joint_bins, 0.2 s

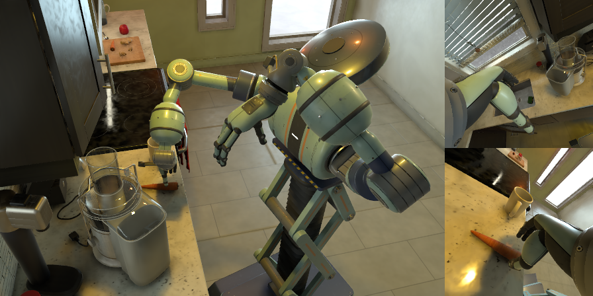R joints 104 40 -130 104 -89 94 -3, 461 -319 935, 1 0 -100, -46 -89 0, 56, tips 14 12 124, 21 83 126, 4 83 126, -12 83 122. L joints 143 42 -86 99 104 -102 58, 432 179 1448, 0 0 -100, -100 0 0, 96, tips 15 12 123, 21 -106 124, 4 -106 125, -13 -107 122. Torso joints 461. Camera 793 770 2025, -36 -68 -64, -89 46 1

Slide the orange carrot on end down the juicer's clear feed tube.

120 125 128 121 127 124 132 141 129 131 128 128 127 128 128 126 128 128 126 128 128 128 128 128 128 128 128 255 128 128 128 128 128 128 128 128 128 128 128 128 128
